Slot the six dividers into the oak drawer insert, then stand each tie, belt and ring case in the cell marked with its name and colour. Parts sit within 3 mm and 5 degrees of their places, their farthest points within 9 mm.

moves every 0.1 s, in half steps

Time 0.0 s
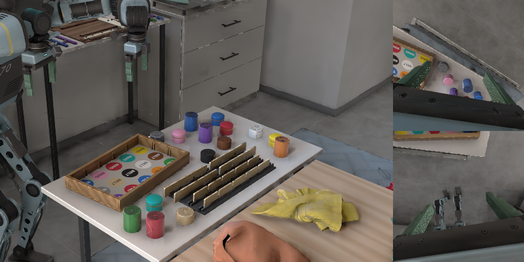C527 R383690680500600500462500407110e332647623 L453700742500600499538500593110e432655817

hold
R500494500e506510498 L500492500e503508497
R498478501499500498500e514520498 L500476500499500498500e502514496
R498462501e517516501 L500460500e499508493
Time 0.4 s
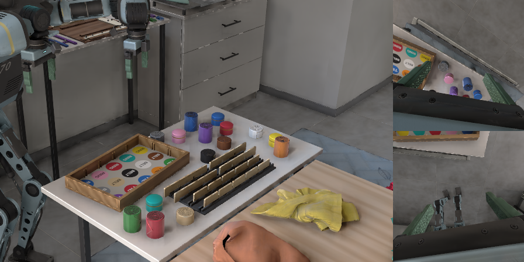C527 R382686680501600499462500407110e333649623 L453696742501600499538501593110e432656816

R500450500499500498500e517508504 L500446500500500497500e495500488
R500450500e512498508 L498448501e492490488
R500454500e505488509 L497454500e488482489
R498458501500500500500e499482508 L499458498500500500500e484476490
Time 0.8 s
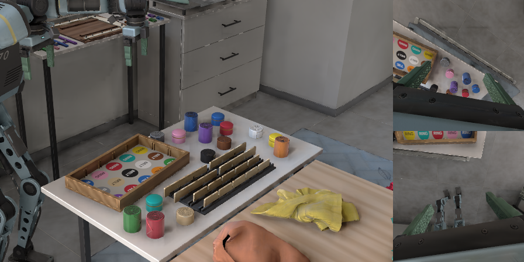C527 R382675680501600499462500407110e336648625 L452684742502600499538500593110e431654814

R498458501e496478511 L500456500e481474490
R499462498500500500500e495480512 L498464501e480478489
R502466499e495484515 L500470500e477484485
R503480500501500502500e492490518 L502484499501500502500e472490482
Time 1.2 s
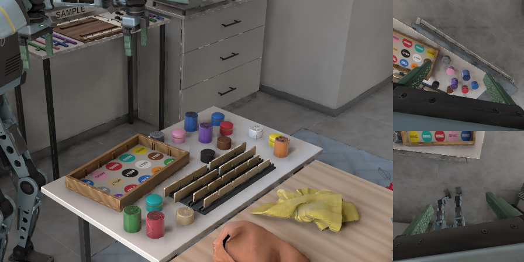C527 R382666680502600499462500407110e335643627 L452676742502600499538501593110e426649811

R504498499501500504500e495504515 L502504499501500504500e476506481
R503508497e501512507 L502514499e490516488
hold
R500496500
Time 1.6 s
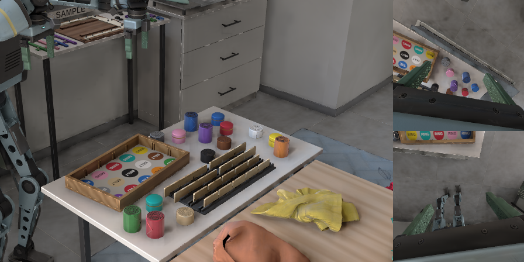C527 R383668680499600500462500407110e335645629 L453678742500600499538501593110e423651808

hold
hold
B501501497
B505503489
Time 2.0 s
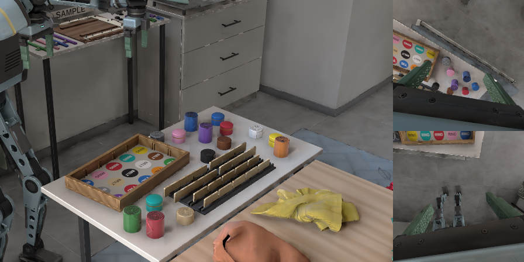C527 R382667680500600500462500408110e334645629 L453677741500600499538501592110e423650808

B509505479
B513507469
B517510459
B522512450
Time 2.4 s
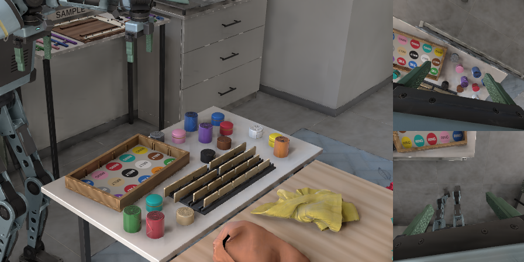C527 R380667673500600500452500412110e328645629 L457677727500600499548501588110e433650799

B525513444
B527514438
B529516431
B531517427
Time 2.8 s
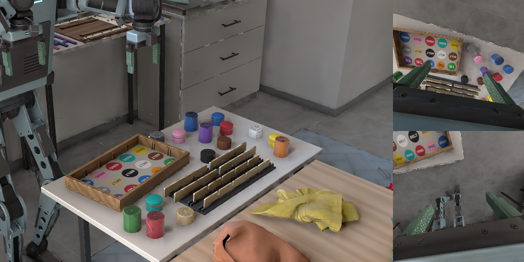C527 R376667662500600500436500423110e316645629 L461677700500600499564501577110e452650776

B533517423
B535517421
B535518421
B534518423
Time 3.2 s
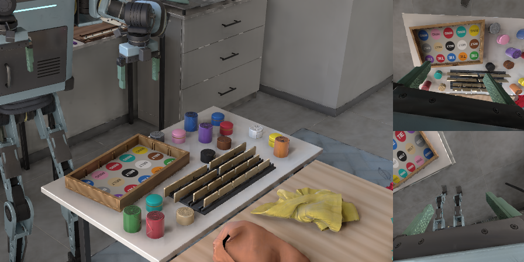C527 R367667650500600500419500441110e301645632 L460677666500600499581501559110e468650743

B533517425
B531516428
B529515433
B526514438
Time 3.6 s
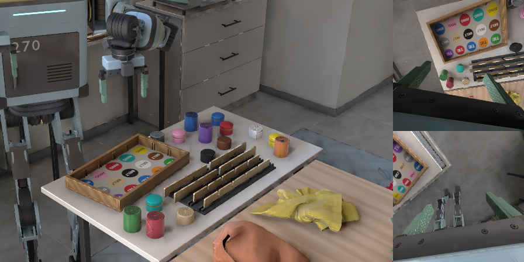C527 R357667642500600500408500460110e288645639 L451677637499600499592501540110e475650709

B523512446
B520511453
B516509462
B512507471
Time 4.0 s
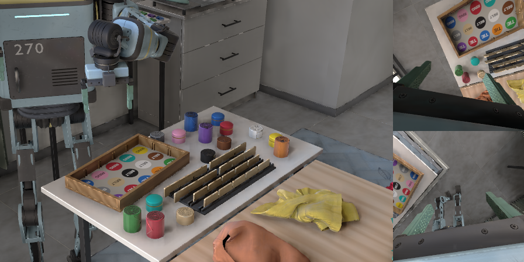C527 R350667638500600500404500473110e281645644 L442677620499600499596501527110e476650686

B508505481
B504502491
hold
hold
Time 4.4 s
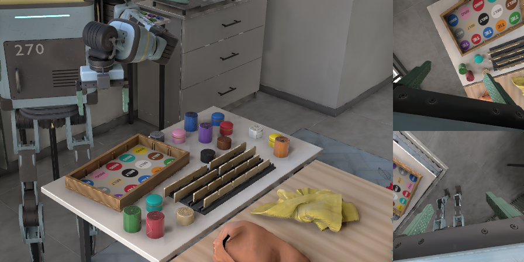C527 R348667637500600500403500475110e279645646 L440677618499600499597501525110e476650681

hold
hold
L519510513500506500500e523500515
L536520530500512500500e549496529
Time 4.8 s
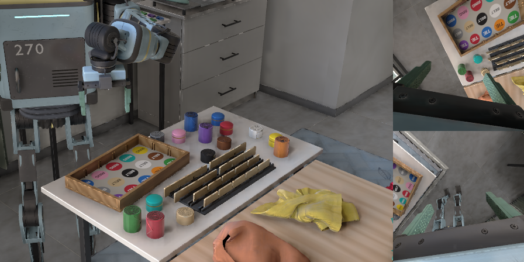C527 R348667637500600500403500475110e279644646 L442679620500600499598501522110e478650682

L558530546500518500500e571492549
L572540557500522500500e583488563
L577542563500524500500e581498573
L577546563501526502500
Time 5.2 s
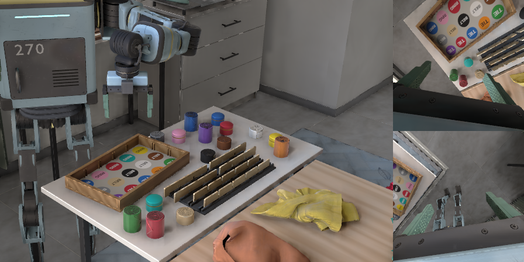C527 R348667637500600500403500475110e279645646 L458688632500600499600500505110e494649696

L577544563501526502500
L577544563502526499500
L576546561502526499500
L571548558500524500500
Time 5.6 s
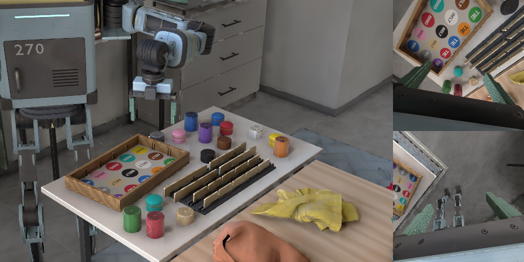C527 R348667637500600500403500475110e279644646 L475698646500600499599500484110e507654713

L553544544500518500500
L532536525502512499500
L513522510502508499500
hold
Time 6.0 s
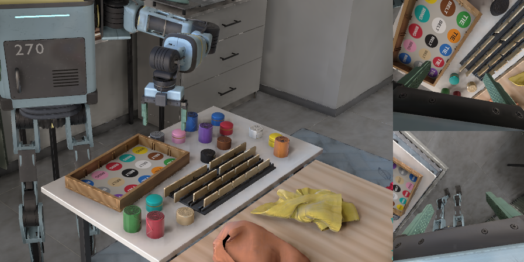C527 R348667637500600500403500475110e279644646 L481704651500600499597499476110e511656722

hold
hold
L518510503500504500460
L541522507501510502460
L566536512501514502460e513500531
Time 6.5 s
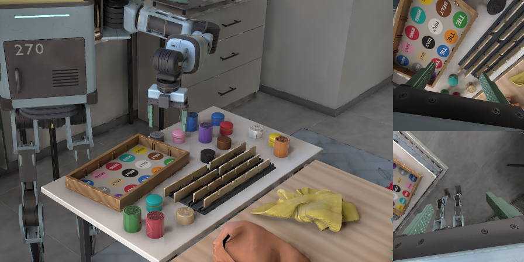C527 R348667637500600500403500475110e279644646 L485707651500600500596500472086e512657724

L584546512500518500460e513500536
L590548513500522500460
L591546514499522498465
L592552516499520498500
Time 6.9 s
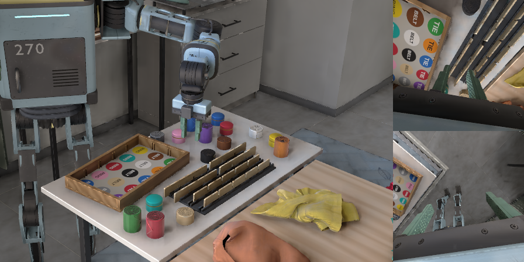C527 R348667637500600500403500475110e279644646 L504717654500600500591500458028e514658731

L591550514500522500500
L591548514500522500500
L588548514500520500500
L588550514499520498500
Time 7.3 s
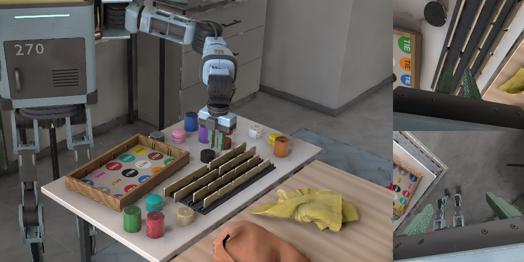C527 R348667637500600500403500475110e279644646 L524728657499600500583501444022e514660733

L581552512499522498500
L559548510500518500500
L532538504500512500500
L514522501
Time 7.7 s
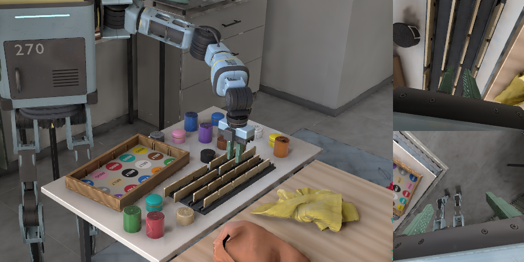C527 R348667637500600500403500475110e279644646 L538739659499600500575500434022e512665730

Le502494499
hold
hold
L486510478
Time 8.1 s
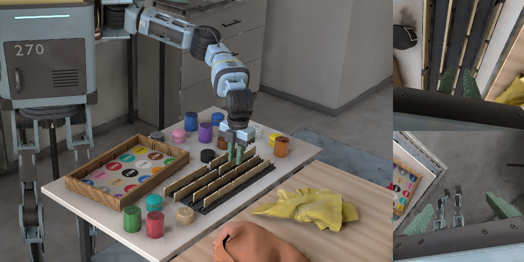C527 R348667637500600500403500475110e279645646 L538739659500600500575500434022e512664730

L473524460500498500500
L472536464
L482540479
L492534491499500498500
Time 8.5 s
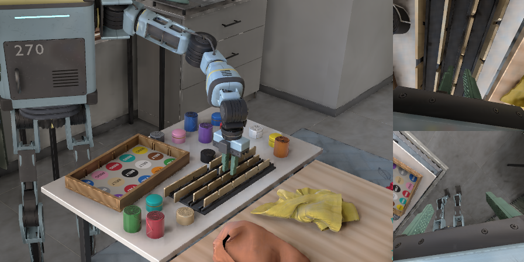C527 R348667637500600500403500475110e279645646 L533746652500600500575500434022e509668722

L497522497
L502512499
hold
hold
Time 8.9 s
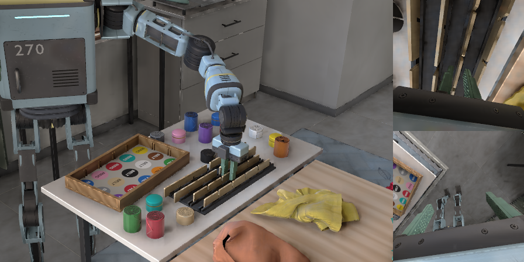C527 R348667637500600500403500475110e279645646 L533750652500600499575499434022e508670721

L498500501500500500478
hold
hold
hold
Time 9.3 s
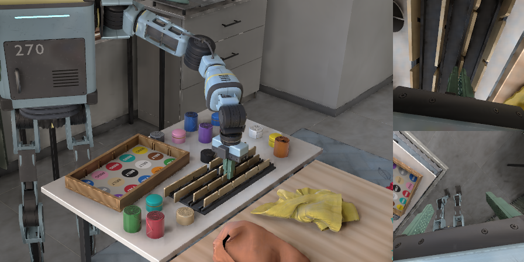C527 R348667637500600500403500475110e279645646 L533750652500600499575499434003e508670721

hold
hold
L500480500
L497458500
L479440500
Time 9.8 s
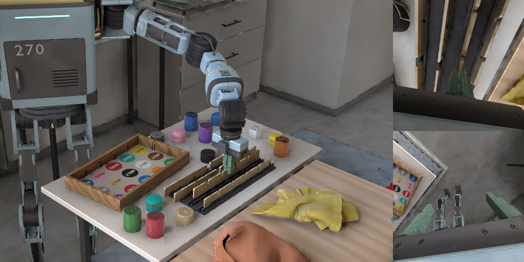C527 R348667637500600500403500475110e279645646 L532743652500600499575499434003e509668723

L454440502500498500500
L430458505500496500500
L410480503501494502500
L400492504e504492507
